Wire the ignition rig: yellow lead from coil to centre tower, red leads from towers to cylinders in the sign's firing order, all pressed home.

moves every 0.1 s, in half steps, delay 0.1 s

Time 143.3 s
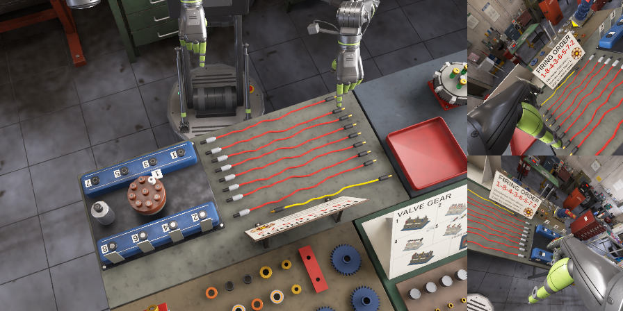C567 R482778452501600501509500400072t515488623i516605624m506544574r490540566l479539560e403735468 L583788428500600500492500600072t515512623i516395624m506456574r490460566l479461560e608788505

hold
hold
hold
Rt500501500i500499500 L494496496t500499500i500501500
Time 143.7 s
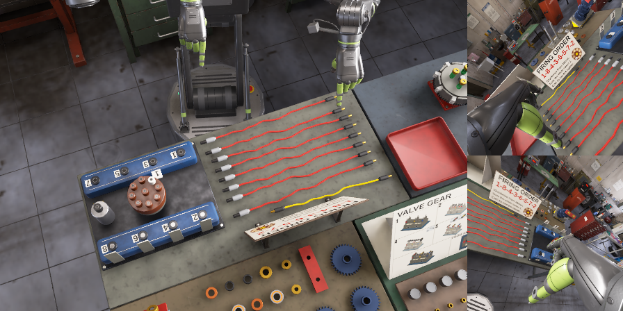C567 R482778452501600501509501400072t515488623i516605624m506544574r490540566l479539560e403734468 L582788428500600500492500600072t515512623i516395624m506456574r490460566l479461560e608787505

Rt500512501i499489501 L470492468500500498500t500488501i499511501
L442486436500500496500
Rt500515501i500485501 L426484418500500494500t500485501i500515501
Rt500513500i500486500 L426484416500500494500t500487500i500514500
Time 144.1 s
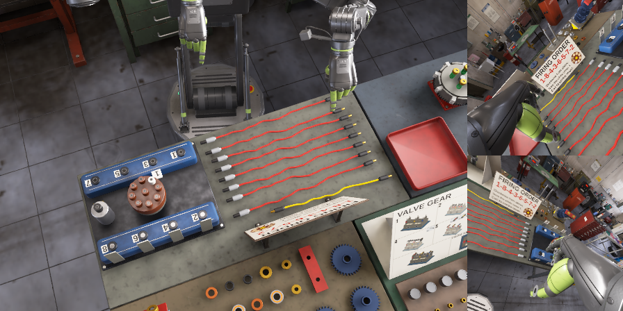C567 R482778452500600501509500400056t515498624i515595625m506544574r490540566l479539560e403734468 L575786419501600501492499600056t515502624i515405625m506456574r490460566l479461560e604787496

Rt500514500i500487500 L428484418500500494500t500486500i500513500
Rt500513500i500488500 L430484422t500487500i500512500
Rt500512500i500487500 L430484420498500496500t500488500i500513500
Rt500510500i500488500 L430484420498500494500t500490500i500512500
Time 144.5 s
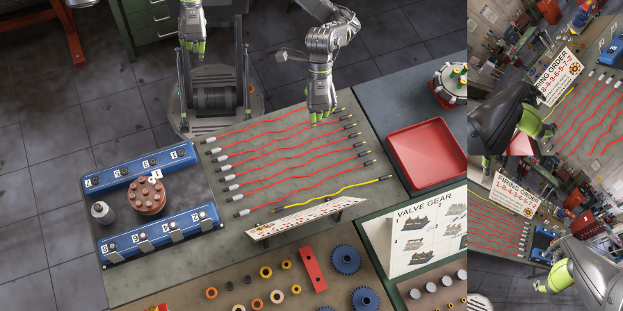C567 R482778452501600501509501400032t515514624i515579625m506544574r490540566l479539560e403734468 L560783401505600501492499600032t515486624i515421625m506456574r490460566l479461560e589782478

Rt500509500i500490500 L428486420498500494500t500491500i500510500
Rt500508500i500495500 L434486428498500496500t500492500i500505500
Rt500502500i500497500 L460490456t500498500i500503500
Ri500499500 L486496486498500498500i500501500
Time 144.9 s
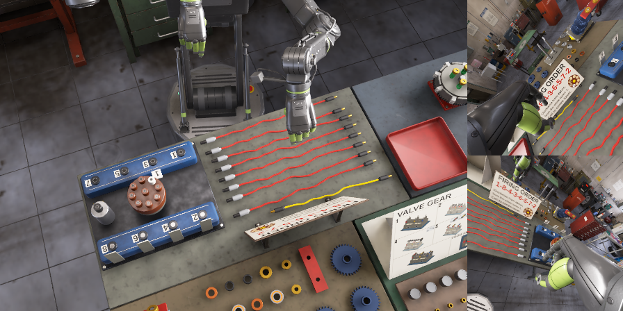C567 R482778452501600501509501400016t515525624i515568625m506543574r490540566l479539560e403734468 L546780384508600501492499600016t515475624i515432625m506457574r490460566l479461560e571774466

Rt500506498i501491498m500500499r500501499l500500499 Lt500494498i501509498m500500499r500500499l500500499
Rt500502500i500499500m501500500r500501500 L504498506t500498500i500501500m501500500r500499500
Rt501509498i501492498m500500499r500501499 Lt501491498i501508498m500500499r500500499
Rt500498501i499503501m500500501r500500501 Lt500502501i499497501m500500501r500500501
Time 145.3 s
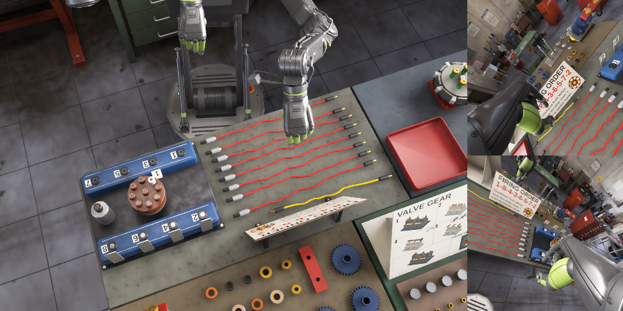C567 R482778452501600501509501400011t515528624i516564625m507543574r490540566l479539559e403734468 L546780384509600501491500600011t515472624i516436625m507457574r490460566l479461559e569773465

R498498502t500498501i499503501 L496498502t500502501i499497501
R496496504l500500501 L496496504l500500501
R498496504 L498496504
hold
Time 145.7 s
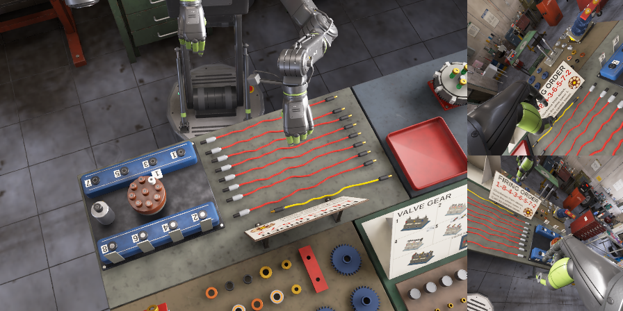C567 R482777452501600501509501400013t515527625i515566626m506543574r490540566l479539560e403734468 L546780384509600501492500600013t515473625i515434626m506457575r490460567l479461560e569773465

Lr500500499
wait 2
R500500504504502496500
R504504508508504492500
R510506510514508486500
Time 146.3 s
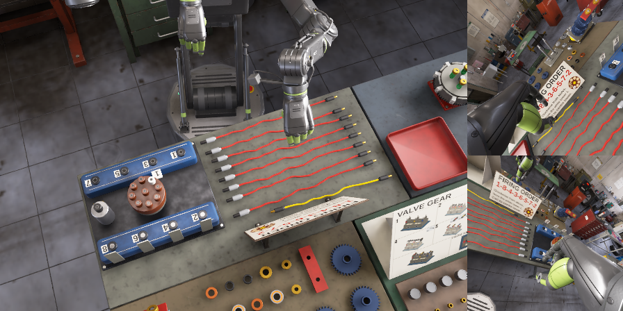C567 R482778453502600503508503400014t515526625i515566626m506543575r490540567l479539560e403734468 L546779384509600501491500600014t515474625i515434626m506457575r490460566l479461560e569773465

R516508512522514480500e494510496
R520508516530518474500e492512496
R524506520536522470500e490518492
R528504520542528466500e488522490
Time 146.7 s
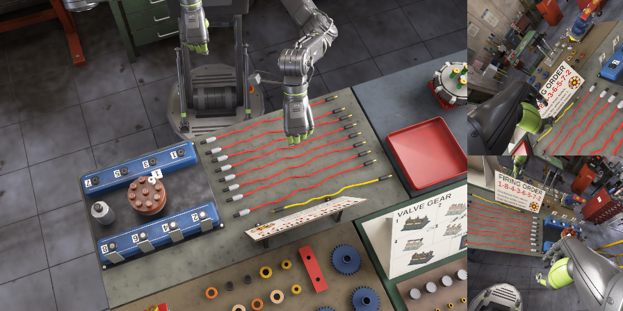C567 R487780456519596519499520402014t515526625i515566626m506543575r490540567l479539560e402736467 L546779384509600501491500600014t515474625i515434626m506457575r490460566l479461560e569773465

R534498520550534462500e486524490
R538490520558538458500e486528488
R542478516566546456500e484530488
R542466508574552454500e482534488
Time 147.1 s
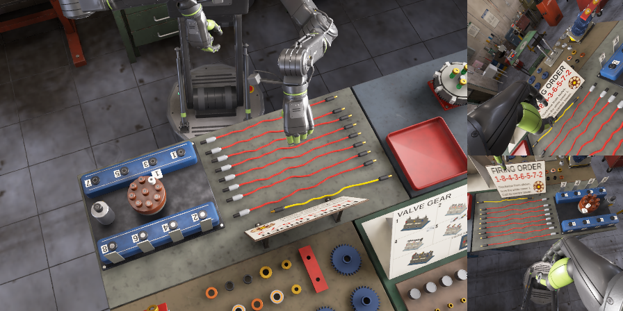C567 R496778461552573544486559420014t515526625i515566626m506543575r490540567l479539560e399741465 L546779384509600501492500600014t515474625i515434626m506457575r490460566l479461560e569773465

R542456498582556454500e480538488
R538442482592562454500e480540490
R532432462600566456500e480544490
R522424440610568459500e478546492
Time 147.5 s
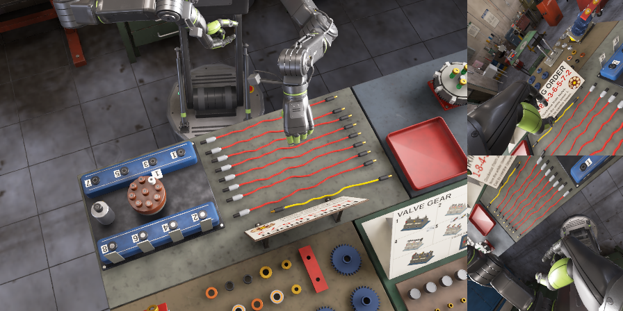C567 R506766459589519542489597479014t515526625i515566626m506543575r490540567l479539560e395748463 L546780384509600501491500600014t515474625i515434626m506457575r490460566l479461560e569773465

R508422416618568459500e478548492
R491426390628568459500e474548496
R473436368634564457500e476546498
R455448350640562453500
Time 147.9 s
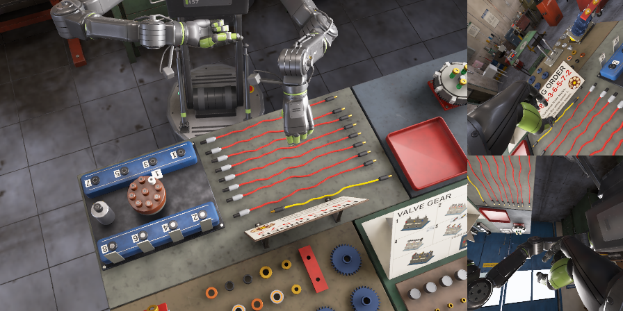C567 R507748436596476487527574561014t515526625i515566626m506543575r490540567l479539560e390757461 L546779384509600501492500600014t515474625i515434626m506457575r490460566l479461560e569773465

R447458346636556449500
R451460358622552447500
R463464380604546450500
R466474396594542452500
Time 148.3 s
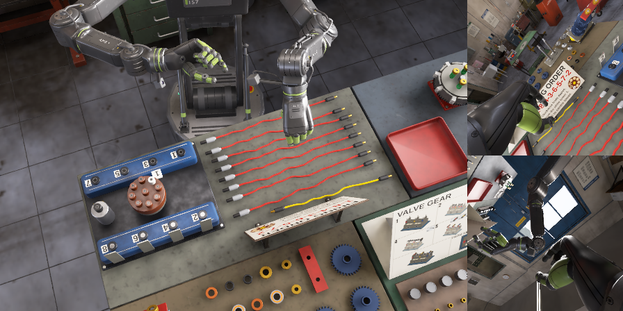C567 R496740402570487430568484571014t515526625i515566626m506543575r490540567l479539560e387765461 L546779383509600501492500600014t515474625i515434626m506457575r490460566l479461560e569773465

R464490406592542452500
R460508412592540452500
R458526420590538454500
R456542432586538456500e516504490
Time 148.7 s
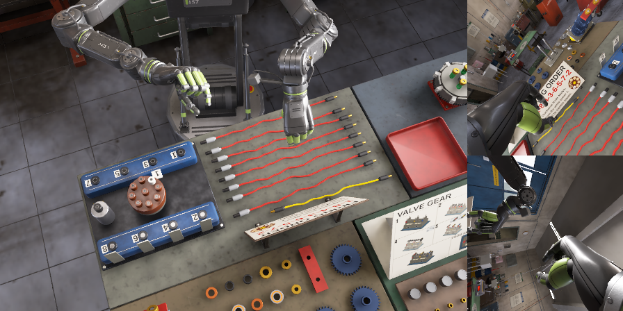C567 R487742380548524415566427516014t515526625i515566626m506543575r490540567l479539560e389765460 L546779384509600501491500600014t515474625i515434626m506457575r490460566l479461560e569773465

R456554444584538456500e514512490
R460568458584538458500
R464570474580538462500
R470574486574536472500
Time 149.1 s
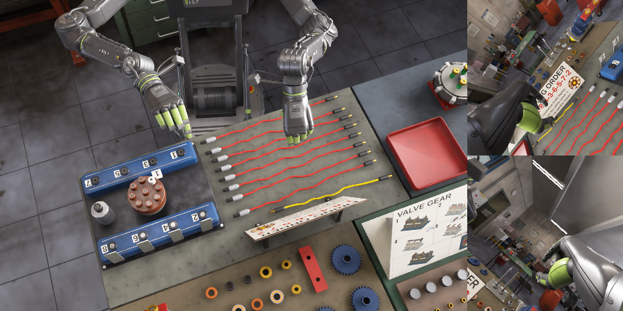C567 R477757368539561431536421450014t515526625i515566626m506543575r490540567l479539560e391766459 L546779384509600501492500600014t515474625i515434626m506457575r490460566l479461560e569773465

R476568496564534488500e524480492
R482560504554530506500e534460492
R486548512546524522500e542454492
R486538520542518528500e544456494
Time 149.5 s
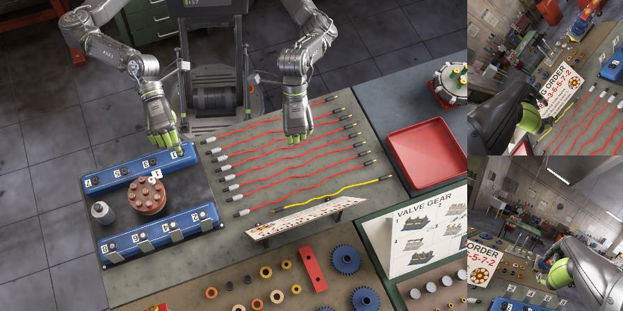C567 R472772368529585456515451414014t515526625i515566626m506543575r490540567l479539560e395763457 L546779384509600501491500600014t515474625i515434626m506457575r490460566l479461560e569773465

R484526526538514528500e542454498
R482520530534512526500e538460500
R482510534530512524500e536466500
R484506534526510522500e534472500
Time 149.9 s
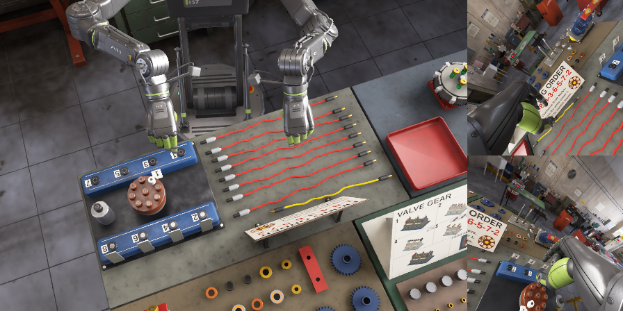C567 R468779374507598480513479403014t515526625i515566626m506543575r490540567l479539560e403754457 L546779384509600501491500600014t515474625i515434626m506457575r490460566l479461560e569773465

R486502532522506518500e528474502
R490498528518504514500e524480502
R492496524514504510500e520484502
R492498518510504508500
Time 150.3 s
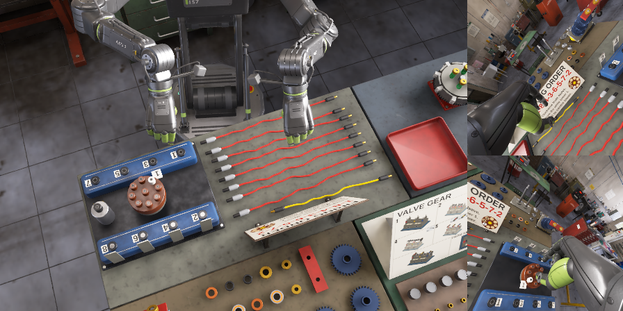C567 R465780381494600495510496401014t515526625i515566626m506543575r490540567l479539560e408748458 L546779384509600501492500600014t515474625i515434626m506457575r490460566l479461560e569773465

R494496512506502504500
hold
hold
hold
B504504506
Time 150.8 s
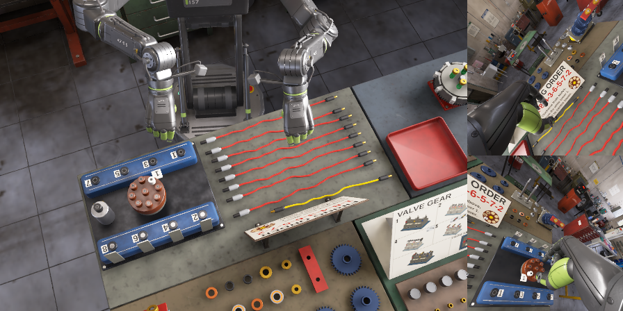C567 R464780382492600499509500400014t515526625i515566626m506543575r490540567l479539560e409746458 L546779384509600501491500600014t515474625i515434626m506457575r490460566l479461560e569773465

B513513517
B524524531
B533533543
B539540552
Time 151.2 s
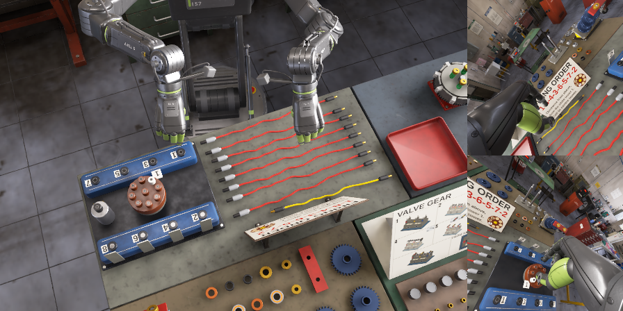C567 R475779378493600498513499401014t515526625i515566626m506543575r490540567l479539560e419746450 L556778383510600500487501599014t515474625i515434626m506457575r490460566l479461560e578773465

B541544556
B540544556
B537539551
B530531541
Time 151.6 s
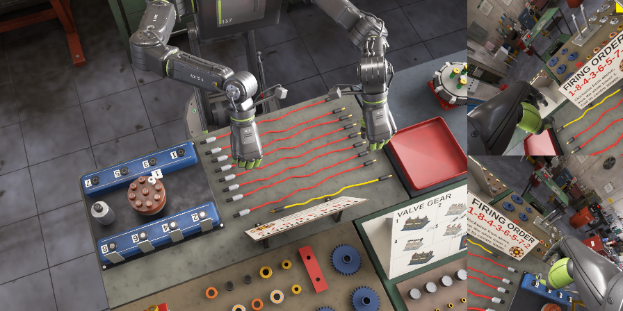C567 R525781363492600498529500404014t515526625i515566626m506543575r490540567l479539560e454746427 L605781381508600503471500596014t515474625i515434626m506457575r490460566l479461560e609773467

B521522529
B511512516
hold
hold
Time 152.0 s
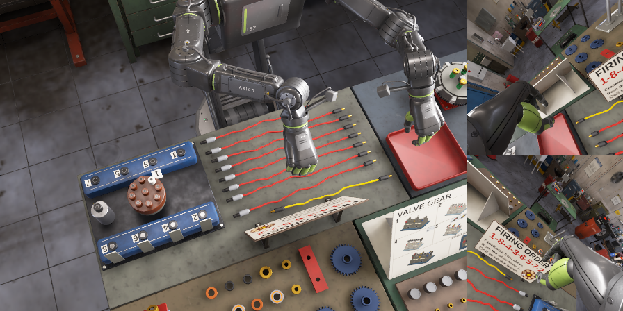C567 R553780360492600496538500408014t515526625i515566626m506543575r490540567l479539560e475746416 L630780385508600503462500593014t515474625i515434626m506457575r490460566l479461560e627773470

hold
hold
hold
hold
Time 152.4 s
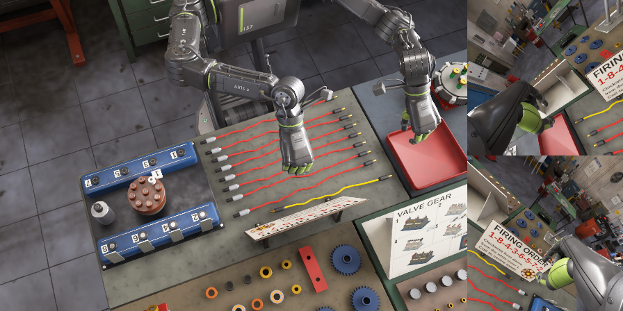C567 R550779360493600496538499408014t515526625i515566626m506543575r490540567l479539560e475746416 L628779386509600503462500593014t515474625i515434626m506457575r490460566l479461560e626773470

hold
hold
hold
R495504503499500502500 L497504503501500498500
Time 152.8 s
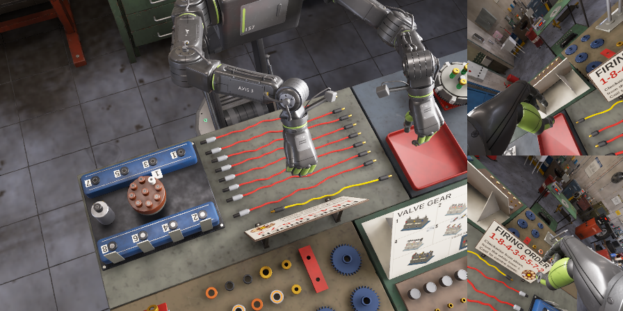C567 R551780360492600497538500408014t515526625i515566626m506543575r490540567l479539560e476746416 L629780385508600503462500593014t515474625i515434626m506457575r490460566l479461560e627773470

R498542499495498509500t500499500i500502500 L500540500504502489500
R499582497490494518500 L504580499509502478500
R497600495489492522500 L505600497511502472500
R497600497489492522500e510532488 L503602499510504469500
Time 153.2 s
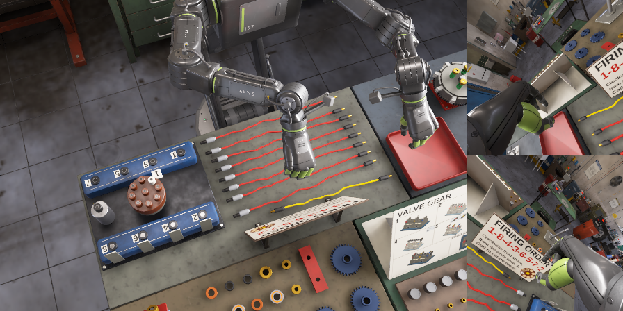C567 R550789360486599493540499408015t515526625i515567626m506543575r490540567l479539560e476749415 L630788385517598506463500593014t515474625i515434626m506457575r490460566l479461560e627778470

R496600499489494522500e518530491 L502600501509504471500
R494600500489494522500e522534490 L502600501511504472500
R494602498489494522500e524540491 L504602501511504472500
R495602496489492522500e528546490 L503602499509504471500
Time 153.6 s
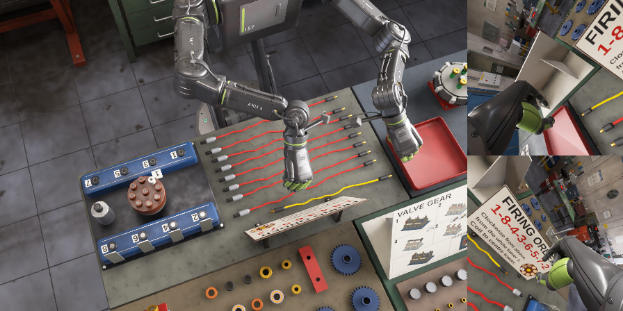C567 R549811358471594484545499411015t515526625i515568626m506543575r490540567l479539560e479756412 L632810385537592513465501594014t515474625i515434626m506457575r490460566l479461560e628789471

R497602497489492522500e532546493 L503604499510504469500
R495600496487492521500e535548494 L503602499512502470500
R495598496487494521500e539552498 L504600501511502472500
R494592498490494520500 L502594501508504473500
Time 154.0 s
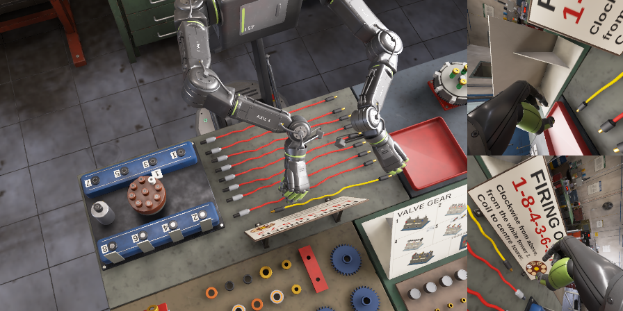C567 R548833357457587474551499414015t515526625i515568626m506543575r490540567l479539560e485765411 L634833384557580519467500595014t515474625i515434626m506457575r490460566l479461560e624798471

R496580499491494516500e525564500 L504582501507504477500
R498564499491494514500e523560501 L502566501505502483500
R497536501e514534502 L499536502503502490500
Re504512501
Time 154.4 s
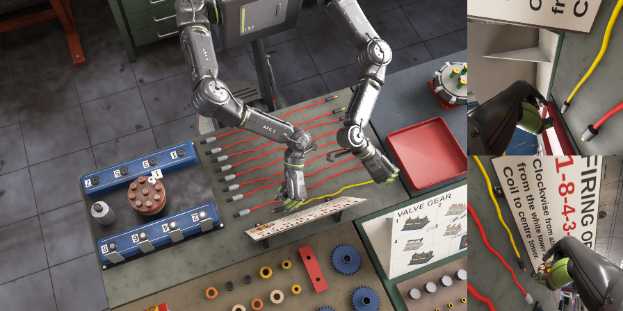C567 R547851356448578466554500416015t515526625i515568626m506543575r490540567l479539560e491777411 L636850383570568523469500595014t515474625i515434626m506457575r490460566l479461560e618806469

L499498504500500500500
hold
R497498501
R499502502499500502500 L497500501
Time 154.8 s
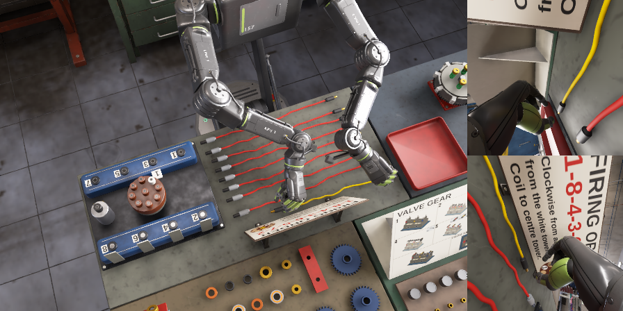C567 R547852357447578465555500416015t515526625i515568626m506543575r490540567l479539560e491779411 L636852384571567523470500595014t515474625i515434626m506457575r490460566l479461560e618807469

R503522503496500507500e521530507 L496510501499498504500e493502496
R508542507491500514500e534552511 L494520500498498508500e489504494
R508548509492500512500 L496526501498498508500
R506538506493500508500 L497526501
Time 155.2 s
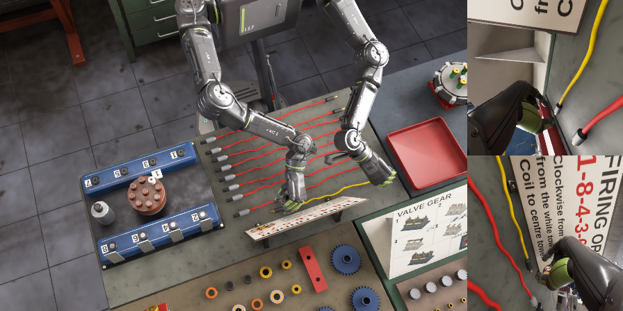C567 R548857357443574463555500416015t515526625i515568626m506543575r490540567l479539560e494784412 L635854383569569523469500595014t515474625i515434626m506457575r490460566l479461560e617808468

R501530503 L497524503
R499520502 L497516503
R497510501500502500500 L497510503
R497502503500506500500 L497502501
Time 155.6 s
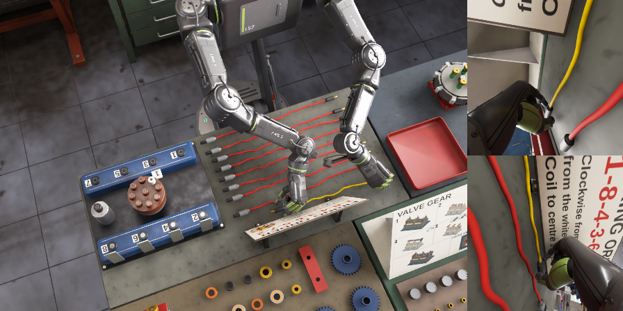C567 R549864357441571461555500416015t515526625i515568626m506543575r490540567l479539560e498790413 L635860383567570523468500595014t515474625i515434626m506457575r490460566l479461560e615810468

R499498504500510500500
R499498502501514498500
R499498502501516498500
R499498504498516499500
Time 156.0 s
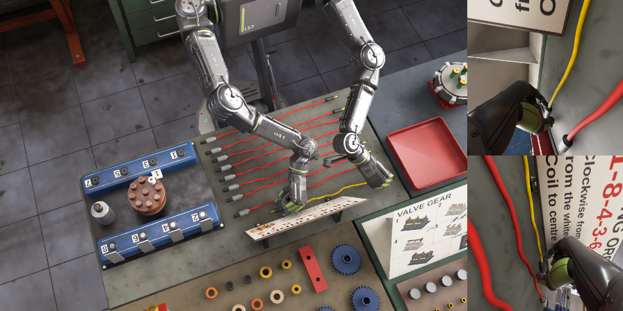C567 R548864358438571466549500413015t515526625i515568626m506543575r490540567l479539560e501791415 L635860383568570523468500595014t515474625i515434626m506457575r490460566l479461560e615810468

R498498506498516499500 Lt501499500
R499498504500516500500 Lt501499499i501499499
R499498502500516500500t501499500
R501500503500514500500 L497504501i500498500
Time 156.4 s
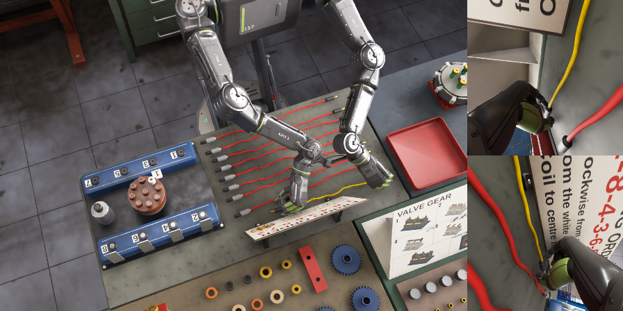C567 R548864358435571473538500407015t514526625i515568626m506543575r490540567l479539560e505793417 L635860383568570523468500595014t515474625i515434625m506457575r490460566l479461560e615810468

R499506502500508500500 L497508503t501499500i500499500
R497508501t502499500e506522506 L497512503t501491498i501506499m500500498r500499499l500500499
R497508501 Lt502483496i502515496m500500497r500500497l501500497
R497508501t504499500 L497512503501500503500t503477493i504522493
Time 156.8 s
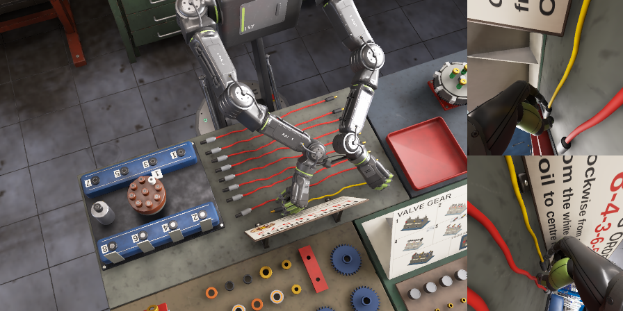C567 R548865359433571478531500405016t513525624i515568626m506543575r490540567l479539560e508796419 L635860383568570522468501595012t514472624i515434624m506456574r490460566l479461560e614810468

Lt502484495i503519494m500500497r500500497
Lt501496499i502510497m500500497r500500497l501499497
Rt504505500i501495500 L498512506t500504501i501503500m500500497
R497504501t503505500 L498506506t500501500i501505499m500500497r500500497
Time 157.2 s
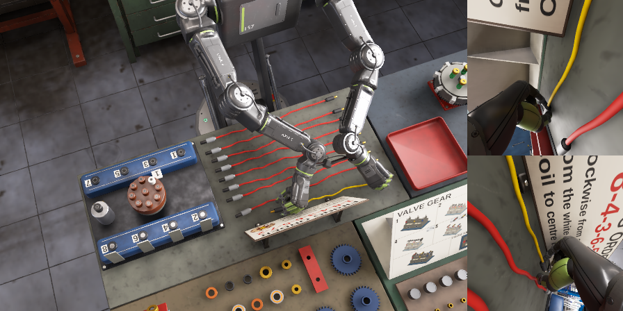C567 R548865358433570477531500405016t513525624i515568625m506543575r490540567l479539560e508797419 L635860383568570522468502595000t515462622i515438624m506456570r490460562l479461557e614810468

R497500501t502505500i500494500 L498500506t501499500i501506499m500500497r500500497l500500498
Rt501505500i501493499 L499500504t501496499m500500497l500500498
Ri501492499 Lm500500497r500499497l500500498
Rt501504500i501492499 Lt500495499i501506499m500500497l500499498
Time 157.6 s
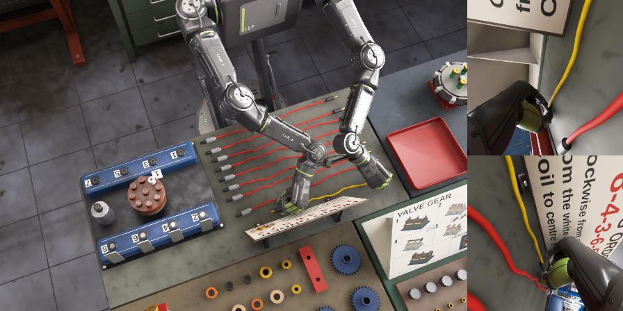C567 R549865358433571478531500405010t514529624i515565626m506543575r490540567l479539560e508797419 L635860382567571522468501595003t515465623i516439624m507456567r490460559l479460553e615810468

Rt501504500 L498500506
Rt501504500i501494500 Lt500495499m500499498r499499499
Rt500504500i500498499 Lt500494499i501507498r499499499l500499499
Rt501502499i501495498m500500499r500500499l500500499 Li501508498
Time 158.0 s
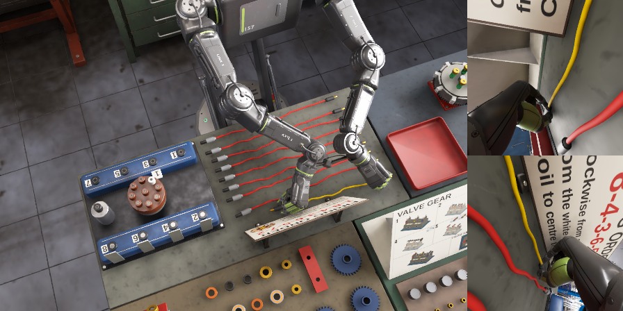C567 R548865358433571478531500405004t514533624i515560626m506543575r490540567l479539560e508796419 L635860383567571522468500595002t515464623i515438625m507456564r490459557l479459552e615810468

Rt501506498i502491497m500500497r500500497l500500498 Lr500498499
R494496505501500498500t502511496i503485495l501500497 L498494506499500502500t501491497i502510497
R488468517506500487500t503518493i504480492m500500497r500500497 L489464515496498513500t502484494i503517494r500499500
R481434527510500474500t502519493i503479492m500500497r500500497l501501497 L481428526490498526500t502485494i503516494
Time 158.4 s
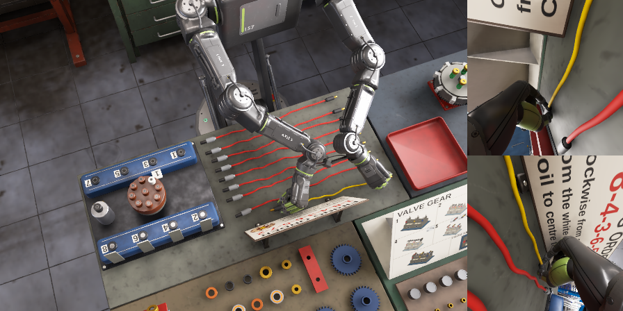C567 R548865358433571478531500405002t515534624i516559626m506544572r490540564l479539558e507796418 L634860383567571522468500595002t515464623i516439625m507455563r490457556l478458551e615810469

R476416535513498466500t502520492i502479491m500500497r500500497 L475412532487498534500t501491497i502511497e558470535
R477420539513498464500t503521492i503478491m500500497r500500497l501500498 L471416537487498536500t501489496i502513496
R478424537514498462500m500500497r500500497l500500498 L468422534487498536500t501486495i502515494
R480428536514498462500m500500497l500500498e412462487 L471428533487498536500t501484494i502517493
